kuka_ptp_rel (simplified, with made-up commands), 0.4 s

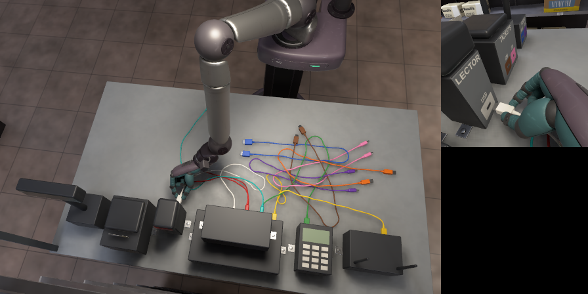R joints 37 69 15 94 31 -47 31, 609 -304 839, 70 -4 -71, -1 -100 4, 2, tips 20 35 124, 16 60 125, 7 45 63, -10 43 56, -22 42 51. Torso joints 755. Base. Camera 878 -40 1950, -38 -13 -91, -17 98 -7

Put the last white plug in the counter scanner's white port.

PTP_REL {A1 -0.09, A2 0.09, A3 0.01, A4 -0.17, A5 0.13, A6 0.03, A7 -0.10}
GRIP(0.0)
SET_thumb({thumb_x -1.8, thumb_y -14.9, thumb_z 8.4})
SET_index({index_x -3.0, index_y 14.1, index_z 9.0})
SET_middle({middle_x 0.1, middle_y 1.1, middle_z -0.7})
SET_little({little_x -0.4, little_y 1.0, little_z -1.0})
